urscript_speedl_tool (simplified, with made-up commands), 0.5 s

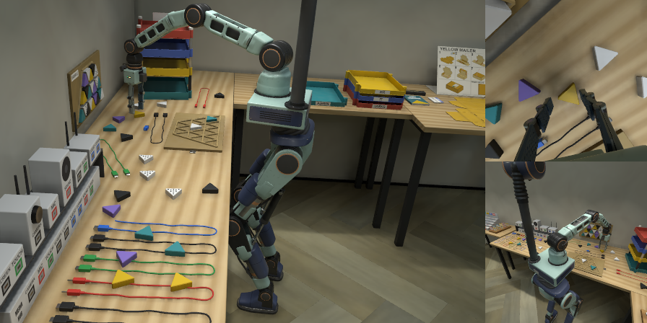R -441 739 2077, 1 100 0, 37 0 93, 64. Base. Camera 788, 3 43 90, 100 -7 0

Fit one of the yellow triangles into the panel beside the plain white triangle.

speedl(in_tool([0.001, 0.001, 0.009, -0.01, 0.01, 0.01]), a=5)
rq_move(137)
set_base([0.000, 0.000, 0.000])
